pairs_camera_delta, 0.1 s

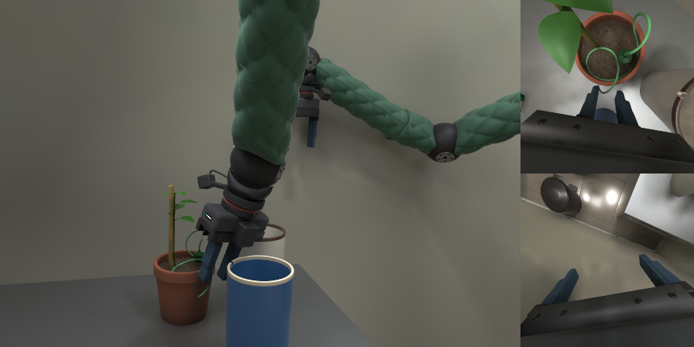R 102 -78 1095, -4 98 18, -64 11 -76, 110. L -78 169 705, -36 90 23, 72 10 69, 30. Camera 1248, 5 -98 -18

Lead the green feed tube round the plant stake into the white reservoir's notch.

R: position x=+0 y=+0 z=+0 rotation rx=+0.0 ry=+0.0 rz=+0.1 | L: position x=+0 y=+0 z=+0 rotation rx=+0.1 ry=+0.1 rz=-0.3
